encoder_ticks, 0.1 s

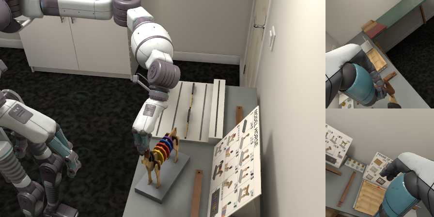R joints 79 78 -41 110 78 -86 28, 600 -478 532, 0 0 -100, 100 0 0, 119, tips 21 -14 152, 30 130 154, 6 130 155. L joints 94 19 -92 77 117 -52 -45, 711 -159 278, -2 -12 -99, 3 99 -12, 0, tips 21 -47 152, 25 -68 154, 9 -55 78. Torso joints 560. Base. Camera 1032 -919 1152, -24 72 -65, 95 30 -2
2945,2932,1577,3298,2933,1069,2363,119,21,-14,152,30,130,154,6,130,155,3121,2266,1004,2921,3378,1461,1533,0,21,-47,152,25,-68,154,9,-55,78,560,0,0,2048

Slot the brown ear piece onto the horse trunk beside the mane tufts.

2945,2932,1577,3298,2933,1069,2364,119,21,-14,152,30,130,154,6,130,155,3116,2265,1004,2918,3375,1460,1530,0,23,-60,148,26,-56,150,9,-55,78,561,0,0,2048
